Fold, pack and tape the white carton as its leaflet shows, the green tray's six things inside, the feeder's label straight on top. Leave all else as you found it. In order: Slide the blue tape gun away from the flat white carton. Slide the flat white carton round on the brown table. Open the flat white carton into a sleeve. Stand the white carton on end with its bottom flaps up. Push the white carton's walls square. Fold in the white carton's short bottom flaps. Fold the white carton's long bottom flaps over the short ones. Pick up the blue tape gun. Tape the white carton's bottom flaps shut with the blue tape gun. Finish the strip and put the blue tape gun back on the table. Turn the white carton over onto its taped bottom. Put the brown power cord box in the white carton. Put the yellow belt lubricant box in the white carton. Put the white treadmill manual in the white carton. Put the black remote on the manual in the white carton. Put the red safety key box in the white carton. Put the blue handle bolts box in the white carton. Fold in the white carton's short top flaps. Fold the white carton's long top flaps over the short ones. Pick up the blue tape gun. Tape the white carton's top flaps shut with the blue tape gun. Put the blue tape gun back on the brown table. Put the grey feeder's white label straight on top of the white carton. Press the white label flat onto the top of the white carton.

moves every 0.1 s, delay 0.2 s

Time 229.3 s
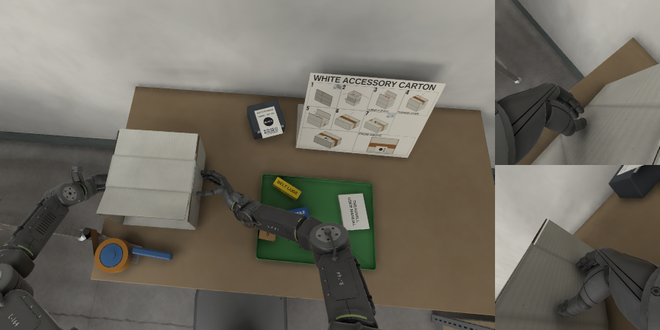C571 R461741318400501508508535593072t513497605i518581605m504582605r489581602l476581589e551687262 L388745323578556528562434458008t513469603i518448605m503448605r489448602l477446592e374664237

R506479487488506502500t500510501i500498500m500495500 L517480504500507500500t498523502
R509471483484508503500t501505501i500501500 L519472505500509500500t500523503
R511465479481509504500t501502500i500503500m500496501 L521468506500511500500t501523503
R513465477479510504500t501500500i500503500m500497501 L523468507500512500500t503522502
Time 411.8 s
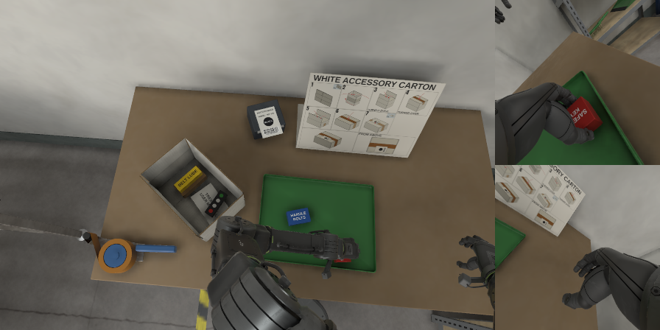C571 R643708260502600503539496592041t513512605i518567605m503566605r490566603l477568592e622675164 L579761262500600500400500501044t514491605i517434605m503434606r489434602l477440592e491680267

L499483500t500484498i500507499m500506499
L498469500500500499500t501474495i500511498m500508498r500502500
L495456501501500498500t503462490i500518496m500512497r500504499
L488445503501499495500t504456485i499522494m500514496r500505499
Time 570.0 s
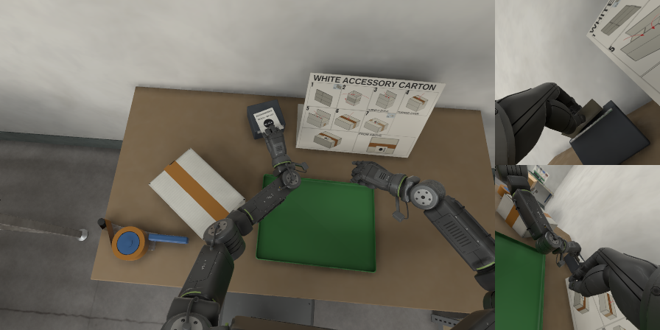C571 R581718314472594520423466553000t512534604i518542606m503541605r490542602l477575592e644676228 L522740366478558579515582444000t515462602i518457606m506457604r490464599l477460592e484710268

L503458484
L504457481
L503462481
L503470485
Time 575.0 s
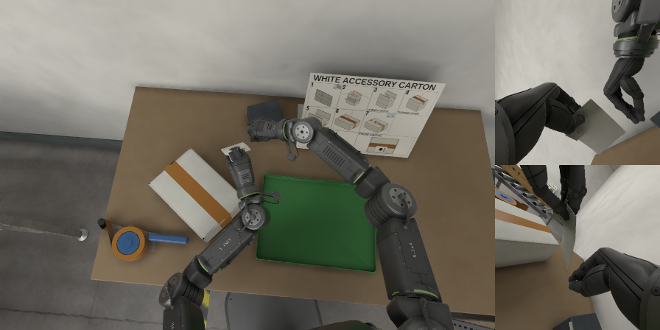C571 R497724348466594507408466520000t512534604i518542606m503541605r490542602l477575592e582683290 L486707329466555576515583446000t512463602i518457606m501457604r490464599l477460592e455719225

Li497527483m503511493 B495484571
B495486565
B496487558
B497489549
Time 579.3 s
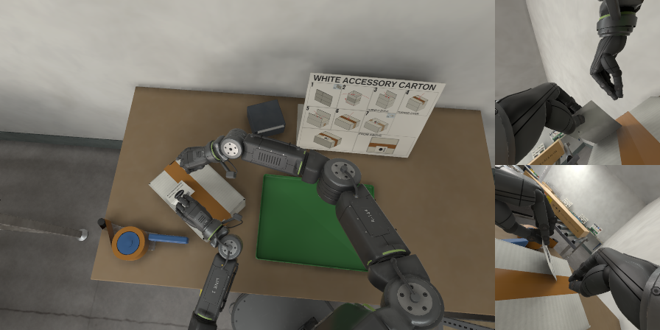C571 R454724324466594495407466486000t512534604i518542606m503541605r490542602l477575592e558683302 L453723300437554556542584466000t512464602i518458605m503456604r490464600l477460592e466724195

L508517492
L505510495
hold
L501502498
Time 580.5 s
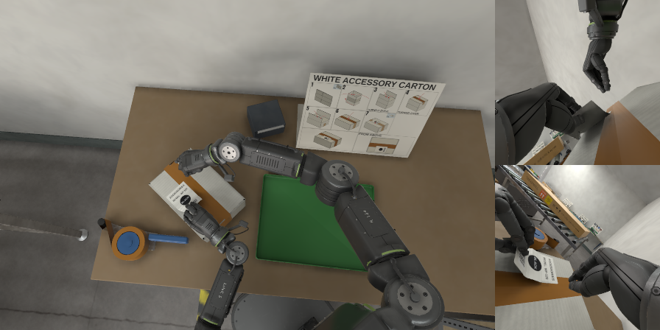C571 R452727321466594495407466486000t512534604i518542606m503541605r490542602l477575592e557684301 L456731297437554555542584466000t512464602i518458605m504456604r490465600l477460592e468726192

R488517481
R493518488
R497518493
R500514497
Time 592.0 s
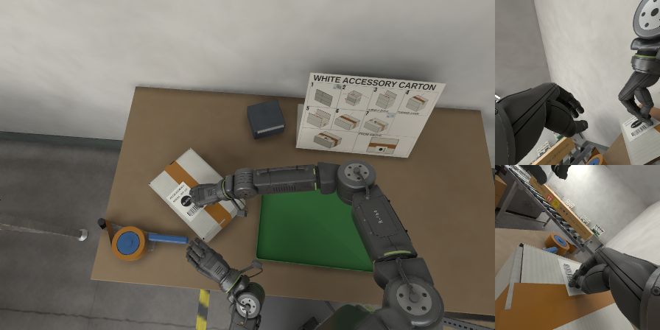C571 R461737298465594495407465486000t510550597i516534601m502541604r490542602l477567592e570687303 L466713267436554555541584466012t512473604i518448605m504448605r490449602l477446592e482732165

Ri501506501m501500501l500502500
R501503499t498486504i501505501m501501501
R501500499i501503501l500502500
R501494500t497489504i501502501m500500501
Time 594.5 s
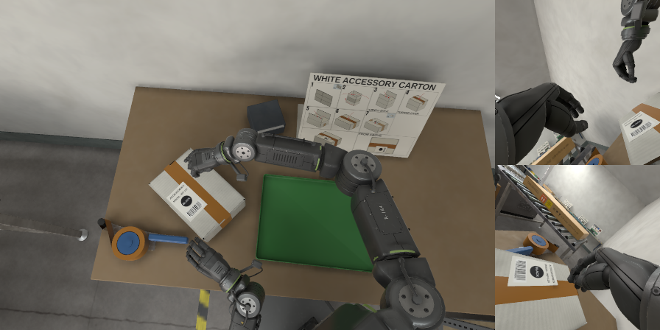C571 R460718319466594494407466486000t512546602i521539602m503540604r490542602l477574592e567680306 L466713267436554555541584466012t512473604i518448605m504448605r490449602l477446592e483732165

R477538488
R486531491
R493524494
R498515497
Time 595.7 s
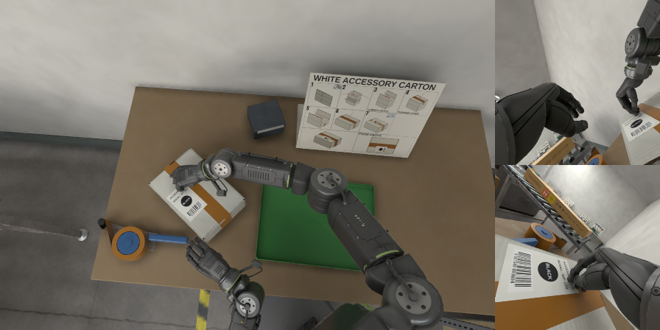C571 R446736313466594495407466486000t512545602i522539602m503540604r490542602l477574592e551688298 L466713267436554555541584466012t512473604i518448605m504448605r490449602l477446592e482732164

R489508486
R496509494
R499507497
hold
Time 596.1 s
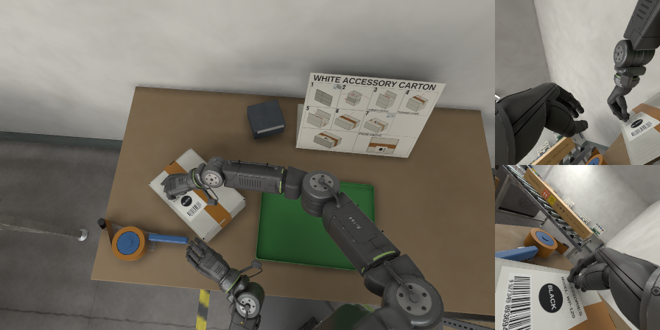C571 R440736306466594495407466485000t512545602i522539602m503540604r490542602l477574592e546688295 L466713267436554555542584466012t512473604i518448605m504448605r490449602l477446592e482732164

hold
hold
R501500499
R502495499i500501500m500501501e502494504
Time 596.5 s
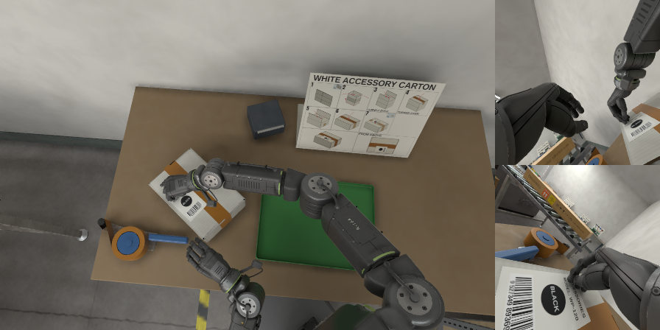C571 R439737306466594495407465486000t512545602i522539602m503540603r490542602l477574592e546689295 L466713267436554555541584466012t512473604i518448605m504448605r490449602l477446592e482732164

R506486501
R512476505
R524466512
R535462517t495492502
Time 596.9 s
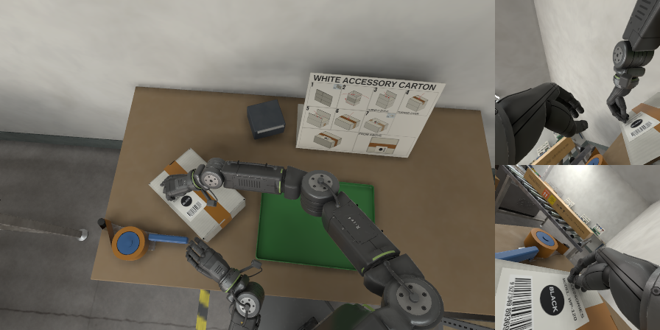C571 R440735306466594495407466486000t512545602i521540602m503540604r490542602l477574592e546688296 L465713267436554555542584466012t512473604i518448605m504448605r490449602l477446592e482732164

R544459522
R550458524i501501500e549479521
R551458525e549480517
R549460523e546480513
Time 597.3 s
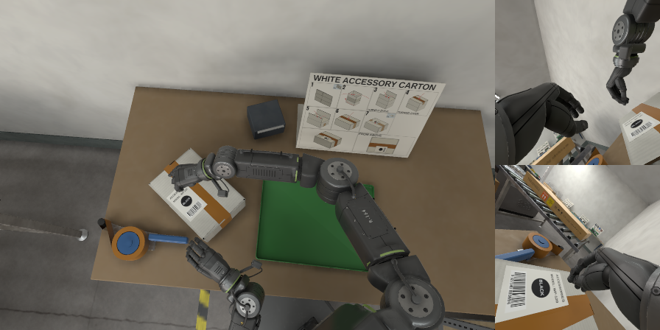C571 R450724311466594495407466486000t512545602i521540602m503540604r490542602l477574592e556682302 L466713267436554555541584466012t512473604i518448605m504448605r490449602l477446592e482732164

R541467519
R531475514
R519485508
hold
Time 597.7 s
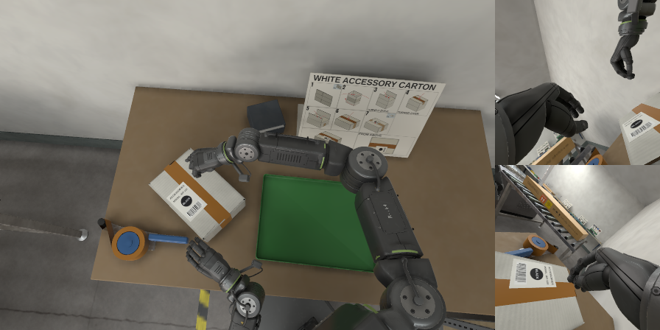C571 R465712319466594495407466486000t512545602i522540602m503540604r490542602l477574592e571676307 L466713267436554555541584466012t512473604i518448605m504448605r490449602l477446592e482732164

hold
hold
hold
R510495497m500502501 L496496496t500503500i500497500m500497500r500496500l500497500
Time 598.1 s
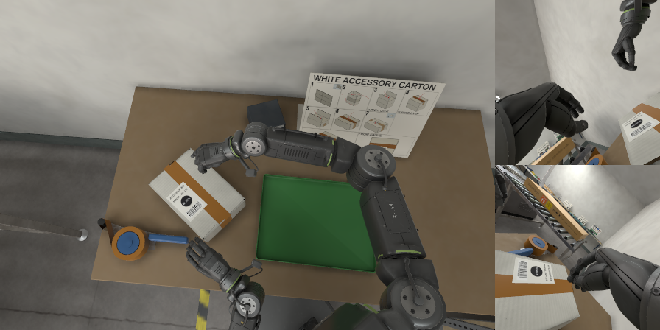C571 R468709320466594495407466486000t512545602i522540602m503540604r490542602l477574592e575674308 L466713267436554555541584466012t512473604i518448605m504448605r490449602l477446592e482732164

R521491495t495484504i501504501m500510502r499508502l500502499 L492492493t500509500i500491500m500491500r500491500l500492500
R534487494t495471505i502521504m499524503r498519502 L487487489t500514500i500486500m500486500r500490500l500488500
R544484492t494459504i502534502m498534502r498528501l500503499 L484484486t500517500i500483500m500483500r500487501l499483500
R549482491t498467502i499531501m500525501r499526499l500502499 L481482484t500517500i500484500m500484500r500484500l500484499
R552481490t501480499i497519499m501516499l500503499 L480481483r500486500
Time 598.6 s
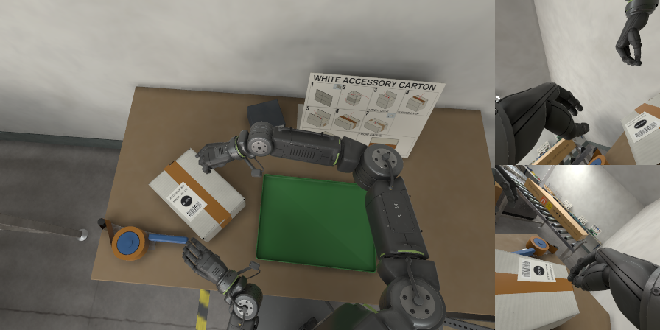C571 R473707320466594495407466486000t511538605i523544603m503547605r489549604l477574592e581673308 L464711265436554555541584465027t512480605i518441605m504441605r489441602l477439592e481731163

R552481490t502491499r501508498l500502499 L479481483
R552482490t502496499i497502500m501504499r501504499 L479481484
R546483491t502499499 L481483485
R539486493t502500499i498500501 L484485487
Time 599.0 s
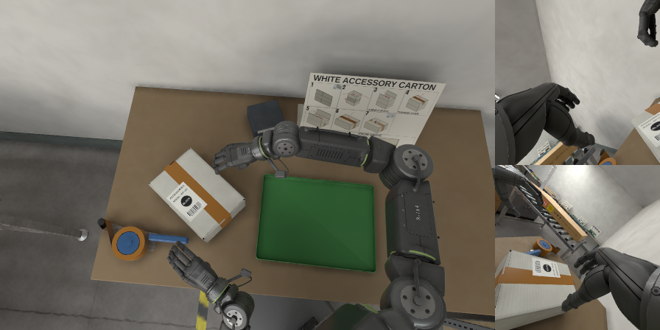C571 R489702317466594496407465486058t509504606i521575604m503575606r488574603l477575592e597670306 L458706261437554555542584465059t512496605i518425605m504425605r489425602l477423591e477730160

R526490495 L490490491
hold
Rt501500499i499500500
hold
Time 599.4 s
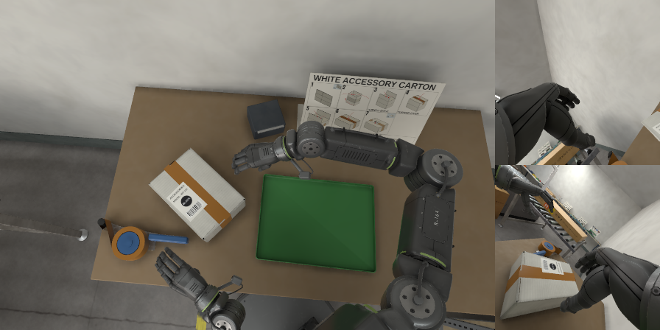C571 R502697315466594495407465486060t511503605i519576605m503576605r489576602l477574592e609667302 L452701257436554555541584465060t512497605i518425605m504425605r489424602l477423591e473729157

Rt501500499i499500500
hold
hold
hold
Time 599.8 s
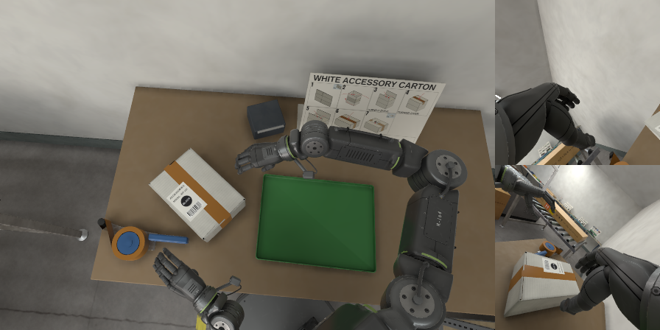C571 R503697315466594495407466485060t512503604i518576605m503576605r489576602l477574592e610667302 L452700257436554555541584466060t512497605i518425605m504425605r489424602l477423591e473729157

hold
L500499498
hold
hold
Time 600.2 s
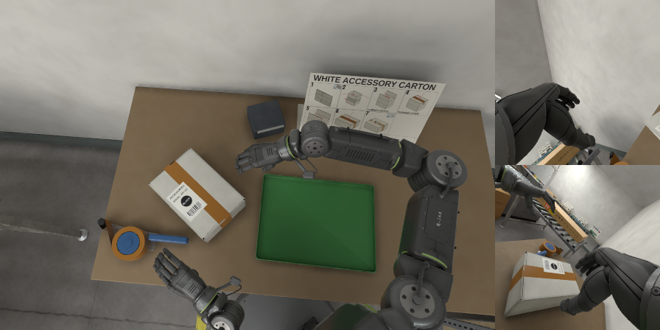C571 R503697315466594495407466485060t512503604i518576605m503576605r489576602l477575592e610667302 L452700257436554555541584466060t512497605i518425605m504425605r489424602l477423591e473729157

hold
hold
hold
hold
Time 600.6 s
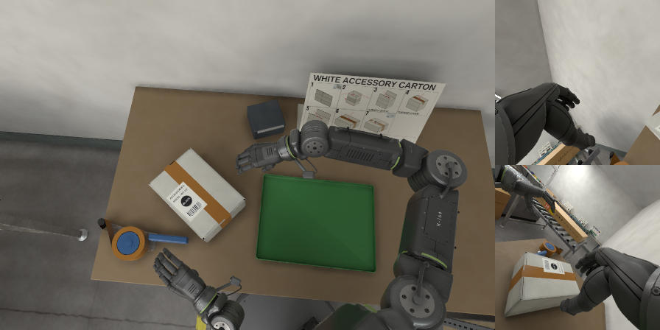C571 R503697315466594495407466485060t512503604i518576605m503576605r489576602l477575592e610667302 L452700256436554555541584466060t512497605i518425605m504425605r489424602l477423591e473729157

done
